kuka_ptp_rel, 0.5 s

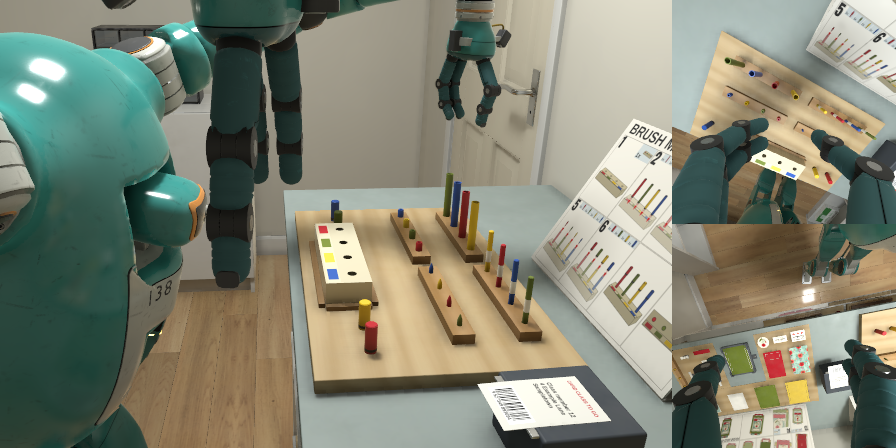R joints 130 104 -72 114 125 -115 -43, 321 -354 373, 0 0 -100, 0 100 0, 126, tips 0 -75 146, 12 74 147, -12 74 147. L joints 116 74 -81 71 -74 101 -33, 554 357 280, 0 0 -100, 55 -84 0, 46, tips 0 39 146, 12 -25 147, -12 -25 147. Torso joints 448. Base. Camera 378 -688 493, -3 93 -37, 100 4 1

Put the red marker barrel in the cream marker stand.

L: PTP_REL {A1 -3.53, A2 -0.07, A3 -1.16, A4 -1.46, A5 -0.79, A6 -3.83, A7 9.27}
L: GRIP(24.6)
L: SET_thumb({thumb_x 0.0, thumb_y -10.7, thumb_z 0.1})
L: SET_index({index_x 0.0, index_y 4.7, index_z -0.5})
L: SET_middle({middle_x 0.0, middle_y 4.7, middle_z -0.5})
